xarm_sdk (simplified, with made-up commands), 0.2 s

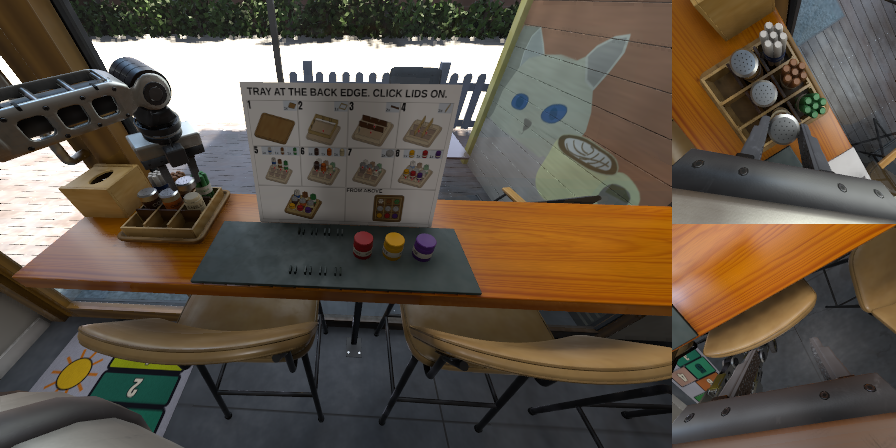R 422 -416 184, 0 0 -100, 0 -100 0, 70. L 467 490 110, 13 22 -97, 87 -50 0, 39. Base. Head 17 43. Camera 119 24 414, 70 22 -68, 29 -96 0
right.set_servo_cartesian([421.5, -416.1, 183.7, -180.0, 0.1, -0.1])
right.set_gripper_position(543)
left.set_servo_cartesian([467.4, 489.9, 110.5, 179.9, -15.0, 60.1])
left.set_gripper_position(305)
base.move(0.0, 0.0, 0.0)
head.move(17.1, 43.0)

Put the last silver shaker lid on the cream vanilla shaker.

right.set_servo_cartesian([421.5, -416.1, 183.8, -180.0, 0.1, -0.1])
left.set_servo_cartesian([466.5, 489.6, 96.5, 179.9, -15.0, 60.1])
left.set_gripper_position(228)
head.move(17.0, 43.0)
